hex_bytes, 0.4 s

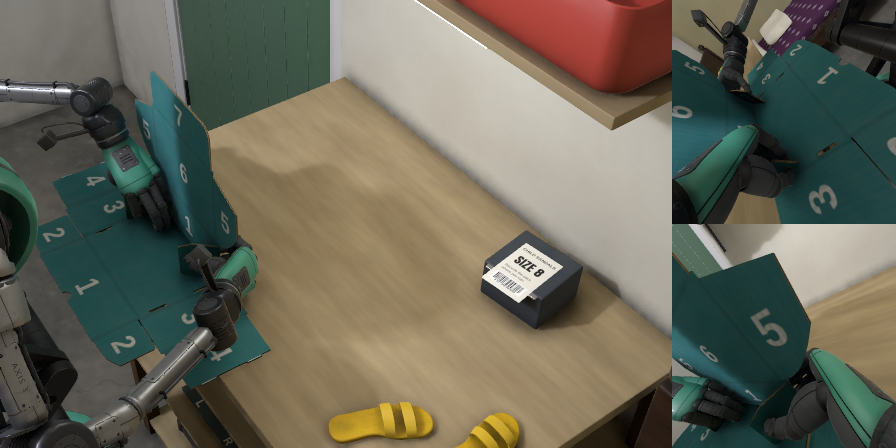R -205 1122 1139, -56 35 75, 80 1 60, 45, tips 14 6 125, 21 66 126, 4 64 125, -12 65 121, -28 68 110. L -358 1154 1274, 2 98 18, -60 -13 79, 23, tips 17 -40 123, 20 -53 122, 3 -103 126, -12 -107 122, -27 -103 103. Base. Camera 1978, 0 68 73, 100 0 0

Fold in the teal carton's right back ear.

8098228087447FD831A2080080080080079F8017FF7A28018007AE801801795801800800800800800800EAD800800800800800800800800800800800800800800800800800800
